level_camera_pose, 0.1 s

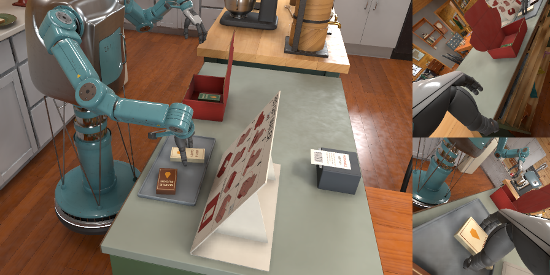R -37 718 973, 14 99 -1, 4 0 100, 75, tips 15 1 125, 21 92 125, 4 91 125. L -37 597 1735, 0 100 0, -79 0 61, 75, tips 15 -2 124, 21 -92 126, 4 -92 125. Base. Camera 739, 2 56 83, 100 -4 0
R491680493514599499504500600075t500500500i500500500m500500500 L491649684500600500421500561075t500500500i500500500m500500500 B500500500

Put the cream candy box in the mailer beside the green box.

R491680493514599499504500600068t500502500i500495500m500495500
